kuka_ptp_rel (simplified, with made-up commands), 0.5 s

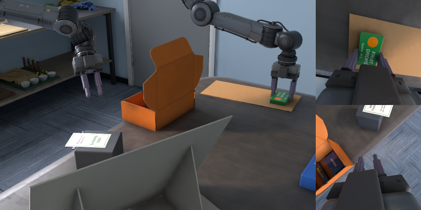R joints 59 48 -92 121 -51 -65 141, 449 -174 125, 62 -2 -79, -3 -100 0, 30. L joints 33 17 31 48 -14 -84 -74, 554 524 21, 6 -8 -99, -81 -59 0, 58. Torso joints 453. Base. Camera 1640 -425 631, -84 34 -42, 38 92 -3

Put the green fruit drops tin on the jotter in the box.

R: PTP_REL {A1 -0.01, A2 0.08, A3 -0.03, A4 0.08, A5 0.01, A6 -0.02, A7 -0.01}
L: PTP_REL {A1 -2.07, A2 -2.86, A3 2.23, A4 11.18, A5 -1.33, A6 -8.05, A7 1.76}
L: GRIP(47.3)
